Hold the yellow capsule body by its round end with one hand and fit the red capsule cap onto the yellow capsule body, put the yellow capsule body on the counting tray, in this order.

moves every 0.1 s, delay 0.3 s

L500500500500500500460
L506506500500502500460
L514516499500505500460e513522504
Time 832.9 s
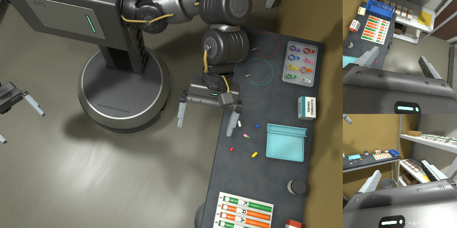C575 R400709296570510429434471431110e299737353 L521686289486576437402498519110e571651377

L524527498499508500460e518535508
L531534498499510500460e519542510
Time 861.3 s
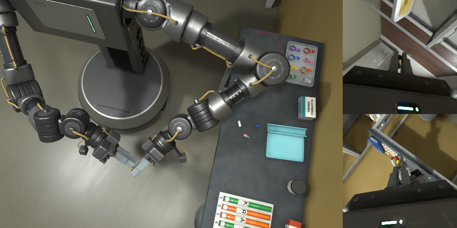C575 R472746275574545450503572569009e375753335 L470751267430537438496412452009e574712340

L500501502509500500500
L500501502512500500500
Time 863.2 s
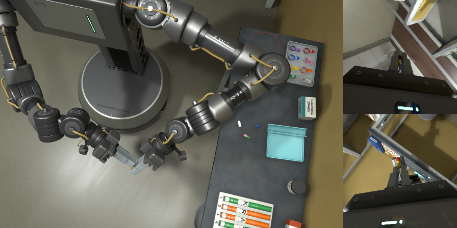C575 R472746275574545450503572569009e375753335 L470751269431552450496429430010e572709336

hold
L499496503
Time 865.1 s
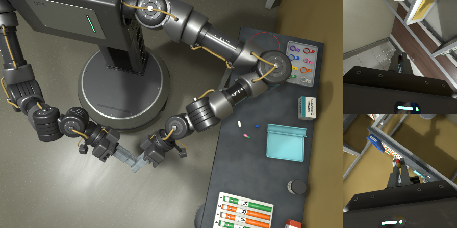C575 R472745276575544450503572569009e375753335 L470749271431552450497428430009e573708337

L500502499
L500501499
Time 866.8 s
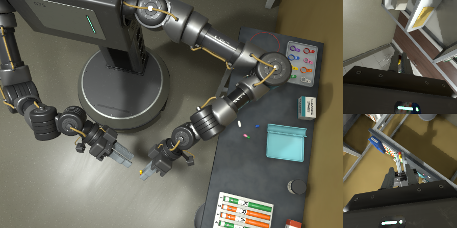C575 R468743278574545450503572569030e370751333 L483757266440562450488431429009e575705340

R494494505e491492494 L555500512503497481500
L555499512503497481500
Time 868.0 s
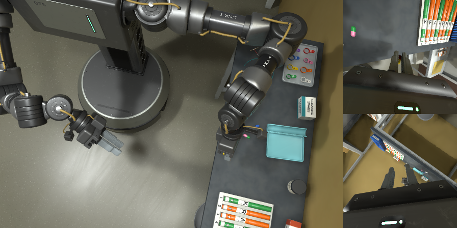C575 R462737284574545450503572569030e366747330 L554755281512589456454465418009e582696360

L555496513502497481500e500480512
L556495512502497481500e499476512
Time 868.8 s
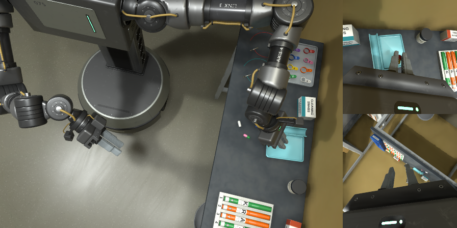C575 R462737284574545450503572569030e366747331 L599755290558574465451497413009e581682367

L503511499
L500503500
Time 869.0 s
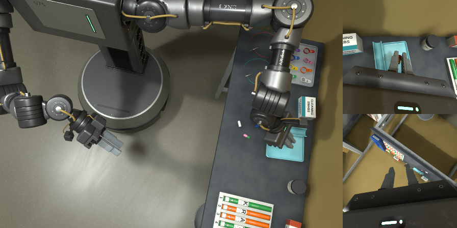C575 R462737284574545450503572569030e366747331 L605760290561571466452500412009e582683366

L500500500500500499500
L500500500
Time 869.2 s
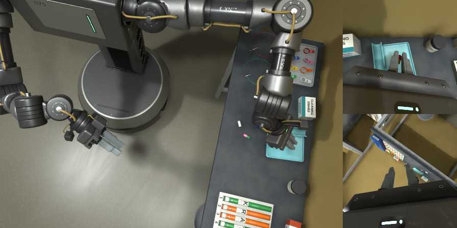C575 R462737284574545450503572569030e366747331 L606764290561571466452500412009e582684365

hold
hold
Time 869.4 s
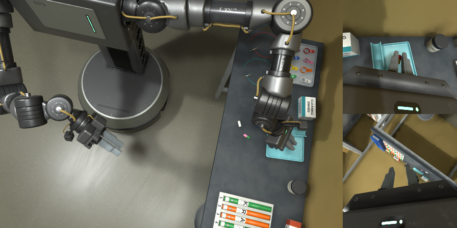C575 R462737284574545450503572569030e366747331 L606764290562571466452500413009e582684365

L499506501
L499512501
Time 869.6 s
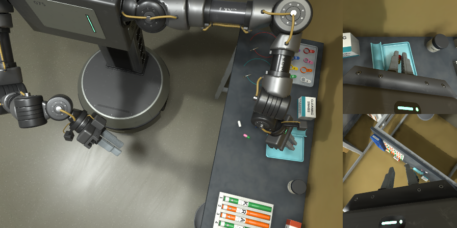C575 R462737284574545450503572569030e366747331 L606764290562571466452500412009e582684365

L500514500
L500511499
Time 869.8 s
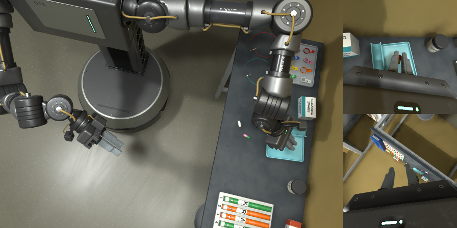C575 R462737284574545450503572569030e366747331 L606764290562571466452500412009e582685365

L499506500
L499502500
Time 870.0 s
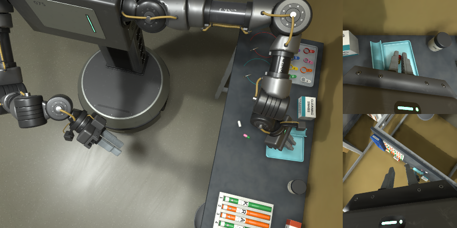C575 R462737284574545450503572569030e366747331 L606767290562571466452500412009e582686364

hold
L500500500
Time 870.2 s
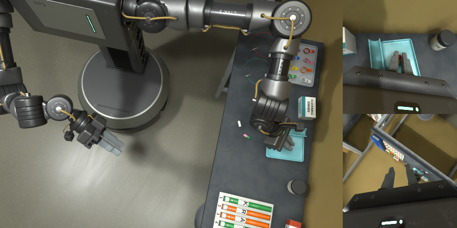C575 R462737284574545450503572569030e366747331 L606770290562571466452500412009e582686363

hold
hold
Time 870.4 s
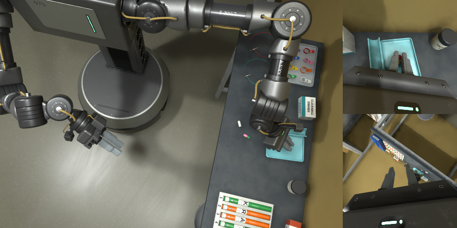C575 R462737284574545450503572569030e366747331 L606770290562571466452500413009e582686363

L500500501500500500517
hold
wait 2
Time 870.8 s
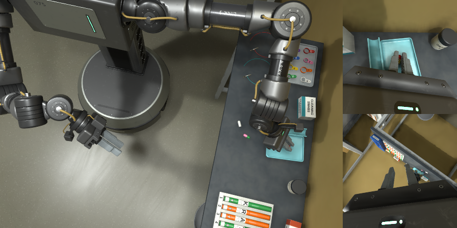C575 R462737284574545450503572569030e366747331 L606770290562571466452500412009e582686363

L499498500
L498489501
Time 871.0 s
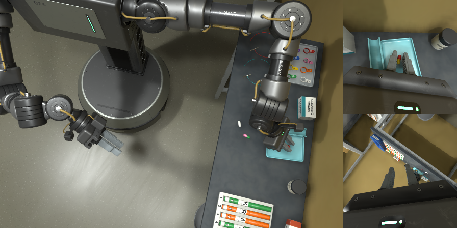C575 R462737284574545450503572569030e366747331 L606770290562571466452500413026e582686363

L496479502
L491470505
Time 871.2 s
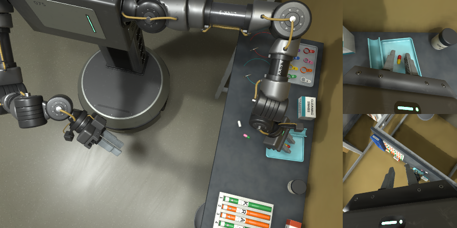C575 R462737284574545450503572569030e366747331 L606770290562571466452500413026e582686363

L487464507
L485463508
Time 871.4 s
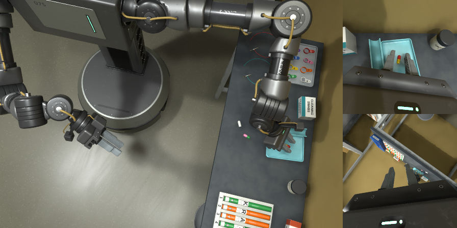C575 R462737284574545450503572569030e366747331 L605766290562571466452500413026e582684365

L485467508e497482505
L488474507e495478502
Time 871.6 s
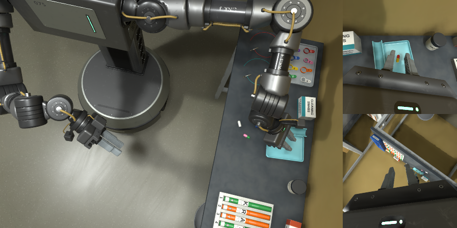C575 R462737284574545450503572569030e366747331 L603758292562571466451500413026e581682367

L491481505e494479499
L494490503
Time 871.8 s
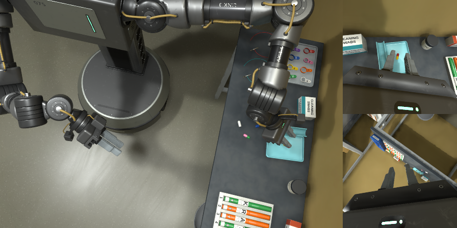C575 R462737284574545450503572569030e366747331 L599751294562571465451500413026e581678368

hold
L500500500
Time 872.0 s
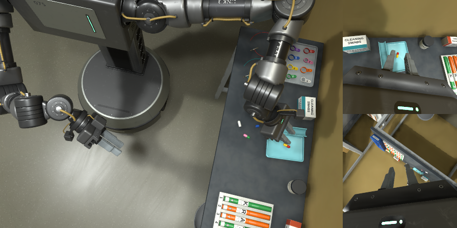C575 R462737284574545450503572569030e366747331 L597746295562571466452500413026e580673368

hold
hold
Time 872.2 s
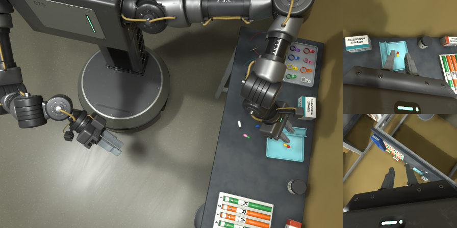C575 R462737284574545450503572569030e366747331 L597745295562571466452500413026e579672368

hold
hold
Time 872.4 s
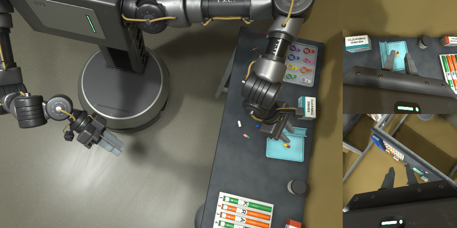C575 R462737284574545450503572569030e366747331 L597746295562571466452500413026e579672368

hold
hold
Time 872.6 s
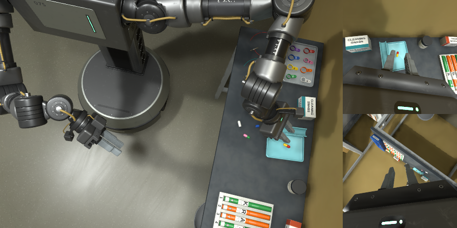C575 R462737284574545450503572569030e366747331 L597745295562571466452500413026e579672368

L500500500
hold
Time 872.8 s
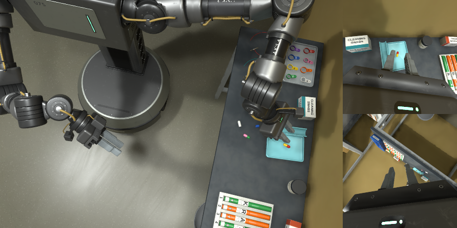C575 R462737284574545450503572569030e366747331 L597745295562571466452500413026e579672368

hold
hold
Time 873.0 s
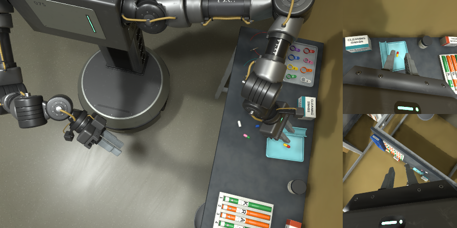C575 R462737284574545450503572569030e366747331 L597746295562571466452500413026e579672368

hold
hold
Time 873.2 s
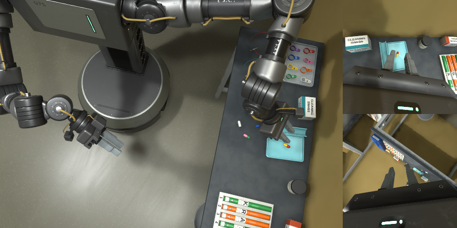C575 R462737284574545450503572569030e366747331 L597746295562571466452500413026e579672368

done
